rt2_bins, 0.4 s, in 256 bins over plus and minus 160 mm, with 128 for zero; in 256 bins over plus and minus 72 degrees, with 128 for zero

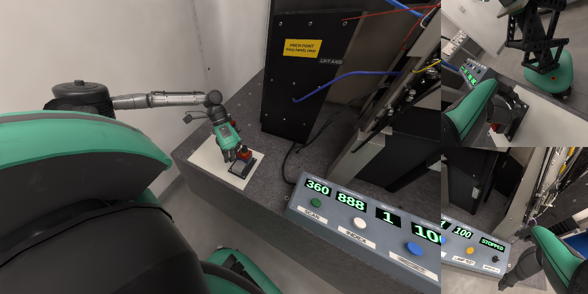R 455 -360 992, 0 0 -100, 100 0 0, 96, tips 15 -12 123, 21 106 124, 4 106 125, -13 107 122, -28 104 102. L 369 337 799, 0 1 -100, 34 94 1, 3, tips 15 -38 124, 24 -57 125, 6 -55 125, -10 -40 60, -21 -40 54. Base. Head 45 41. Camera 130 60 1257, 42 54 -73, 70 -71 -12

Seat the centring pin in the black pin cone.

0 128 128 128 128 128 128 0 128 128 128 128 128 128 128 128 128 128 128 128 128 128 128 168 107 165 130 129 129 255 128 128 128 128 128 128 128 127 129 128 127 128 128 128 127 128 128 128 128 128
